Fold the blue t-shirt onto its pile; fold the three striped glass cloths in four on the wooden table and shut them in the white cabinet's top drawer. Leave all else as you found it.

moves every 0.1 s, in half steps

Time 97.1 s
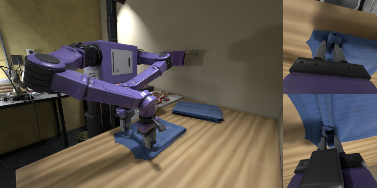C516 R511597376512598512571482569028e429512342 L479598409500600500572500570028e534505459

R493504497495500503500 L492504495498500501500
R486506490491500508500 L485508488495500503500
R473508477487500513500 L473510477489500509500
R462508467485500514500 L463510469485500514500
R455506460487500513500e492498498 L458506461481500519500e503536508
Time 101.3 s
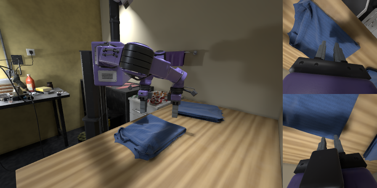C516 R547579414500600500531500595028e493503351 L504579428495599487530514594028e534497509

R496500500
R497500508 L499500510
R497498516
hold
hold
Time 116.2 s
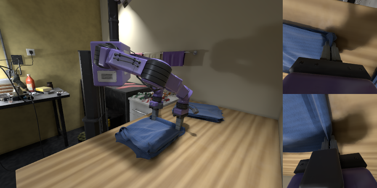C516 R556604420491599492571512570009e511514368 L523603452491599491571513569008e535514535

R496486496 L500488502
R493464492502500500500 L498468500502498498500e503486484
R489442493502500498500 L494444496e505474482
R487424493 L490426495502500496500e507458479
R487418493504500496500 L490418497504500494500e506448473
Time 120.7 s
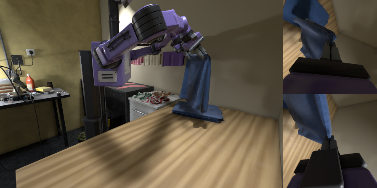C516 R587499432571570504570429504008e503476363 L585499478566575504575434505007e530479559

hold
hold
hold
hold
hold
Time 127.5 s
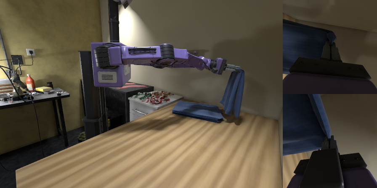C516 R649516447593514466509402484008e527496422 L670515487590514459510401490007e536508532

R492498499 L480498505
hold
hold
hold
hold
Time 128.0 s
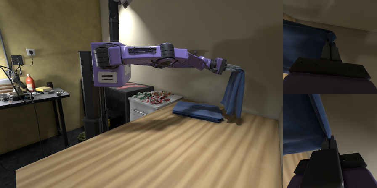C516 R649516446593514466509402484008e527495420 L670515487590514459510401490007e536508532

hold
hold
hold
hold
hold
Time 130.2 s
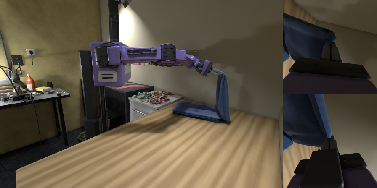C516 R630526456586535462530407481008e527496416 L650525496585535460532407485007e530502566

R450528528499504512500 L448528524505500510500
R452530526499504512500 L450532524505500510500
R452532526499504512500 L449534522503500510500
R454534523501504510500e501518490 L452534524503500510500
R454534523503502510500e503520488 L454534523503500510500
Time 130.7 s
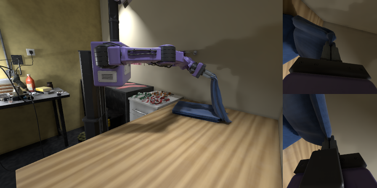C516 R620532461581542460537409481008e527497416 L640532501582542462538409482007e525503575

R456534523503502508500 L454536523505500508500
R456536523503500508500 L455536521505502508500
R458536523502500506500 L455538521502502506500e493512509
R458538523503500508500 L455538521502500506500e494512506
R458540523 L456540523502500506500e494514506
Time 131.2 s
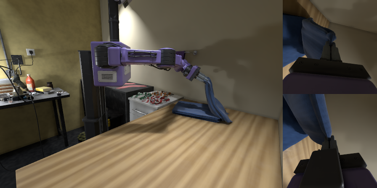C516 R612539465579547461542412479008e528501416 L631539505580548462543412479007e520504581

R460542523503500508500 L457540521503500508500e492512507
R459542521502500506500 L459542521503500508500
R461542519503500508500 L461542519503500508500
R465538517502500506500 L467538516
R473530514 L473530514502500504500
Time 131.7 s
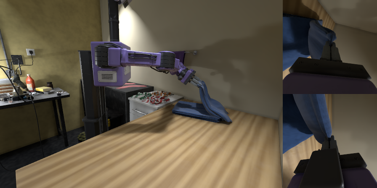C516 R604547469577551462546414477008e527504417 L624547509577552464547414478007e515507586

R483518509502502502500 L483520509
L490510507
hold
R498502502500500502500
hold
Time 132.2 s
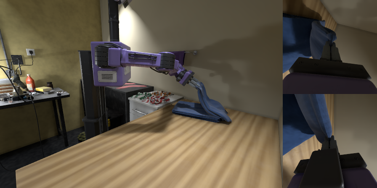C516 R602550470576553462547415476008e527505418 L621550510577553464548415477007e514507587

hold
hold
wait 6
R490506507e501508486 L490508507500502502500
R485514509500500502500e499514482 L485516511500502504500
R473526516502500504500 L475528516
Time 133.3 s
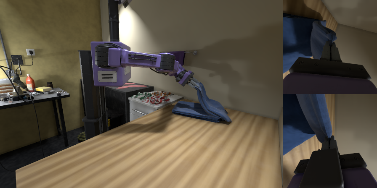C516 R601551470575554462548416476008e527506418 L620551510576554464549416477007e514507587

R467534518502500506500 L469536520502502506500
R461542521503500508500 L466542523502502506500
R460542523503500508500 L464544525503502508500
R460542523505500508500 L464544525503502508500
R460542523505500508500 L462544525503502508500
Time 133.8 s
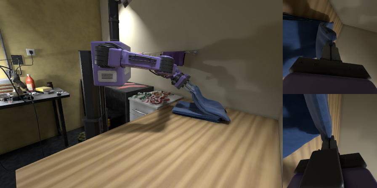C516 R593560474573558464552419474008e527509419 L613560515573558464552419474007e510508590

R461542521e497524490 L464542523502502506500
R461542521502500506500 L462544523502500506500
R459544521503500508500 L462544523503500508500
R459542521503500508500 L462544523503500508500
R459542521505500510500 L461542521505502508500
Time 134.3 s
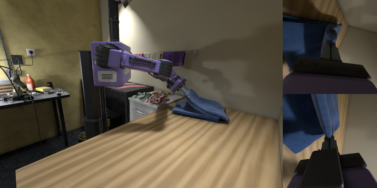C516 R585568478570562465556422472008e526514421 L606568519570562465556422473007e506509594

R459542521505500510500 L461544521505502508500
R461542521505500510500e495524488 L459544521505500510500
R461544521505500508500 L459544521505500510500
R461544521505500508500 L459544521505500510500
R461544521505500508500 L459544521505500508500
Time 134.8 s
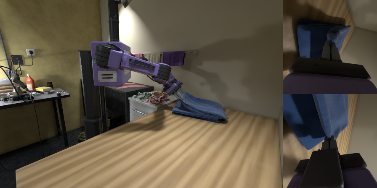C516 R578577482566568467560426470008e524519423 L598577523565568467561427470007e502509596

R459544521503500510500 L459544521503500508500e500514498
R459544521503500508500 L461544521503500508500e498518498
R461544521503500508500 L461544521503500508500e500514498
R463542521505500508500 L463542519503500508500
R469536518 L467536518502500506500
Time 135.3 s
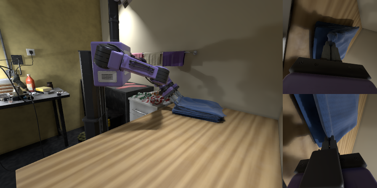C516 R570586486562572469565431468008e522523426 L590586526562572468565431468007e498511598

R473530514502500506500 L473530516502500506500
hold
hold
L496504502
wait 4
R498502504
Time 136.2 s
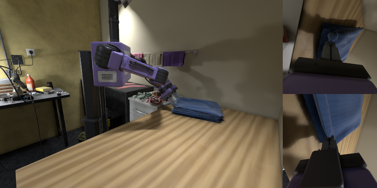C516 R568589487561573470566432468008e522524427 L588589528560573469566432467007e497511598

R498504504
hold
hold
R498502504
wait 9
R498500502500500498520 L498502504500500498521
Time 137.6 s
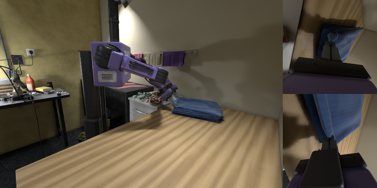C516 R568589487561573470566432468008e521524428 L588589528560573469566432467007e497511598

hold
hold
R498502502 L498502502500500500500
hold
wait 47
R494502504 L494502504
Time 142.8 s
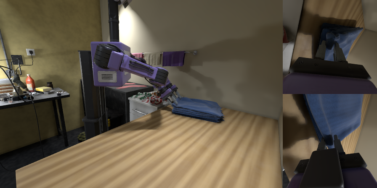C516 R568589487561573470565432467028e521524428 L588589528561573469565432467028e497512598

R483502511e501504486 L483504509
R467498518e499506490 L469498516
R452484526e500504494 L454484525
R448466528500500504500e503496490 L446464530500500502500
R461446521505500510500 L450446530505500508500
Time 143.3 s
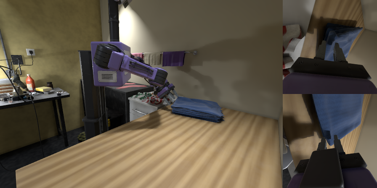C516 R561587491561573470566432467028e521525429 L582587531561573469566432467028e491509601

R479432512507500516500 L462434523507500516500
R494424504509500519500e523462456 L473426516510500521500
R496422496510500523500e520466450 L480424505510502523500
R493426482512498523500e520470438 L484424497512502521500
R486432467512496523500e517474427 L487430489509502519500
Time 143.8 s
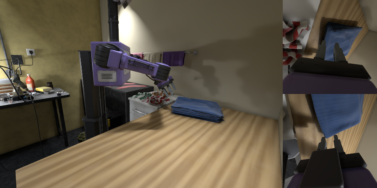C516 R558570491549584477575446463028e524519423 L575570534550583474574444463028e486503604

R478442449509494519500e514476413 L489440485509500517500
R473452438507494520500e509478407 L493452484507500516500
R469462430507494516500e503482404 L495462486507500514500
R468470426505496516500e497486402 L497468490505500512500
R464476426505496514500e491490402 L497474492505500510500
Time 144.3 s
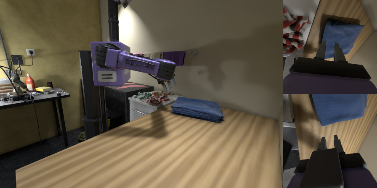C516 R552560477539591485583458464028e526514406 L574560530541589479580454461028e490501603

R463480427505496514500e485492401 L495478492505500508500
R459482431503496512500e478496397 L494482496505500508500
R459482433503498510500e472498396 L494484498503500508500
R459488429503498510500e464502398 L498488496503500508500
R462492425503498510500e456508391 L501492488503502508500
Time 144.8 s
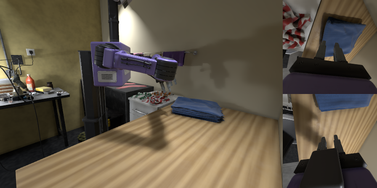C516 R545556461533594489587466465028e523512389 L574556529536592481582460459028e493500602

R464494420503498510500e450508393 L503494484504502506500
R464496420503498510500e442512394 L503496484504500506500
R462498423503498510500e434512395 L501498488502500506500
R463498429503498510500e431510403 L501498492502500506500
R469500440e434512415 L502500494
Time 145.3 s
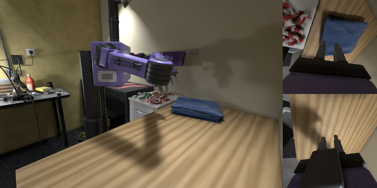C516 R538555444527596493590473466028e513512370 L575555525531594484584465458028e498499599

R479502457500498506500e445510434 L504502494502500504500
R488502477
hold
hold
hold
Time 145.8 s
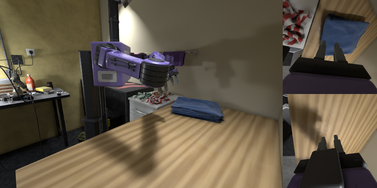C516 R536555439525597493591474466028e508512364 L575555524530594485584466458028e500499598

hold
hold
hold
L498502500
hold
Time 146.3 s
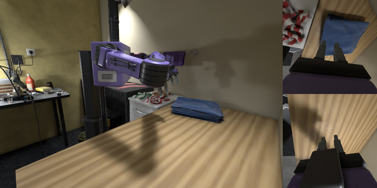C516 R536555439525597493591474466028e508512364 L575555524530594485584466458028e500499598

hold
hold
B500500502
B500500508
B500500520
L496502506 B500500533
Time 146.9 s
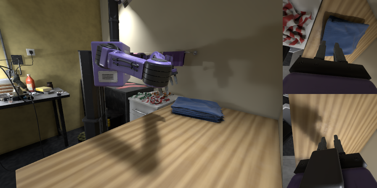C516 R537556442525597494592474469028e511512366 L573555528530594486585466460028e498499599

L497504510 B500500545
R496498512 L496504512 B500500554
B500500563
B500500571
B500500578
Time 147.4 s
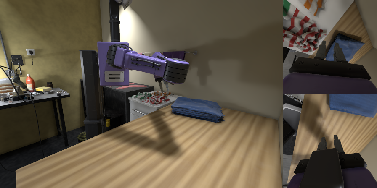C516 R541555463526597499596474489028e531512382 L559555555533594492592466479028e472499608

R497500506 L495502503 B500500582
L495502505 B500500585
L495502505498498499500 B500500586
R494500504 B500500585
B500500581
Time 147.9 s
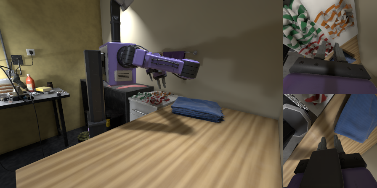C516 R541555490525597506596474515028e554512412 L534555583534594501594466505028e432499611

B500500576
B499500569
B499501560
B499501551
B500501540
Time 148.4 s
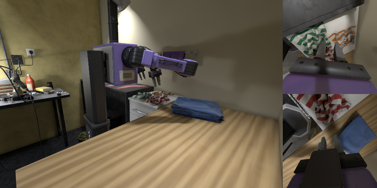C516 R534555513523597512589474537028e565513439 L505555602533594509590466527028e403499605

R500502503 L503504502 B500501528
B500501516
R495498496 L500500497501502498500
L500502500
hold
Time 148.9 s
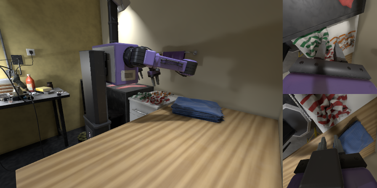C516 R532555517522597513588474541028e567512446 L500555604533594511589465530028e396499603

hold
hold
hold
hold
hold
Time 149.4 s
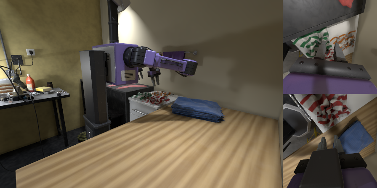C516 R532555517522597513588474541028e567512446 L500555604533594510589465530028e396499603

hold
R497502503
hold
hold
R497506503499498502503 L499508486499496502500 B500500500
R499514504497494503500 L502516464498492506500
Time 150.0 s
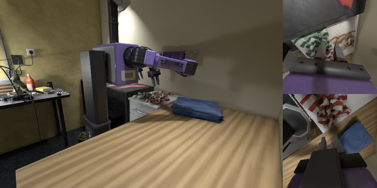C516 R532555517522597513588474541029e567513446 L500555604533594510589466531028e396499603

R502524504495490506500 L506526436495486509500
R502530504493486508500 L507532416492482512500
R502534504492484509500 L509536404491480513500
R503536505492484509500 L509538399491480516500e596496512
R502536507492484509500 L509538399491480516500e604502509
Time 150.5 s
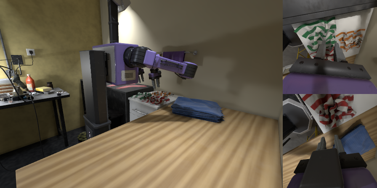C516 R533561517516598510584481550031e566517444 L502561586524597509587475543028e406498605

R502536507492484509500 L509540399490478515500e609502503
R500536506492484512500 L510540397490478515500
R503538505492484512500e491528468 L509538396491478513500
R503538505491484511500e492530467 L509538396491478513500
R503538505492484509500 L509538399491478513500
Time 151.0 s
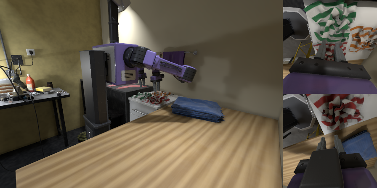C516 R534569518507600505579491561031e565522443 L504569564512599506581487558028e424499605

R502536507492484509500 L509538399490478515500
R500534506492484509500 L509536402490480515500e615508465
R500530506493486508500 L509532414491482513500
R500524506495490506500 L505526433492486509500
R499516504 L502516462
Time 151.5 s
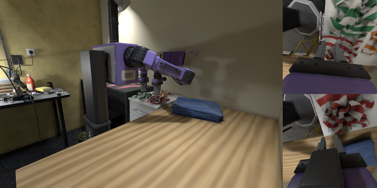C516 R535575518501600500572499569031e563526444 L507576545501600501572499569028e442501600

hold
hold
L497502503500500500500
hold
hold
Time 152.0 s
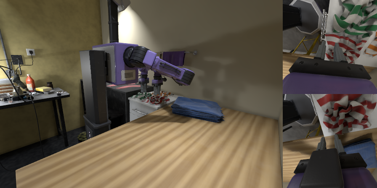C516 R535576519501600500571500570031e563526444 L507576542500600500571500570028e444501599

hold
hold
R499500504
L499504504
hold
hold
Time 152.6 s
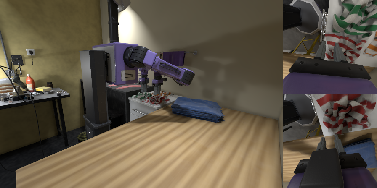C516 R535576519501600500572500570031e563526444 L507576542500600500571500570028e444501599

hold
hold
R498506499 L497506503500496500500
R500510494500504500500 L496512502500492500500
R502520486500506500500 L495522503500486500500
R503524481500510500500 L493528502500484500500
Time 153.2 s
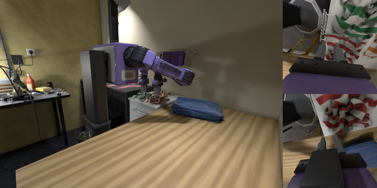C516 R536578518501600500573500569031e563526442 L507578542500600500568500573028e444501599

R502530480500512500500e495514448 L493532502500480500500
R500532482500514500500e494516449 L494532500500478500500
R500536484500514500500 L496534502500476500500
R499536489500512500500 L496534502500478500500
R497538492499510502500 L497534503498484499500e526518486
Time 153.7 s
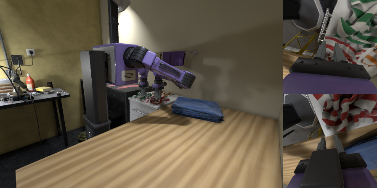C516 R536584513501600500579500562031e562530437 L506584542500600500556500583028e445504598

R495538496 L497534503498490499500e522522487
R494538498 L497534503e523524486
R494538500 L497532503
R497540500 L497534503
R497538503 L497534503
